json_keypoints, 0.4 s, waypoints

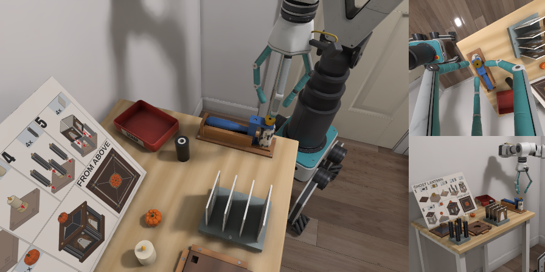R 473 0 150, 6 3 -100, 82 -57 3, 44, tips 0 -28 199, 25 15 199, -25 15 199. Base. Camera 934 174 598, -49 -41 -77, -64 77 0
{"arm": {"points": [465.8, -3.4, 269.3, 446.9, 18.6, 148.4, 499.6, -18.4, 150.6], "thumb": [0.0, -27.9, 199.2], "index": [25.0, 14.6, 199.2], "middle": [-25.0, 14.6, 199.2]}, "base": [0.0, 0.0, 0.000]}

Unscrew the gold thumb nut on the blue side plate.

{"arm": {"points": [476.2, 1.2, 258.7, 459.8, 26.4, 138.9, 491.5, -23.1, 138.6], "thumb": [0.0, -25.7, 199.2], "index": [22.5, 12.7, 199.2], "middle": [-22.6, 12.7, 199.2]}, "base": [0.1, -0.1, 0.000]}
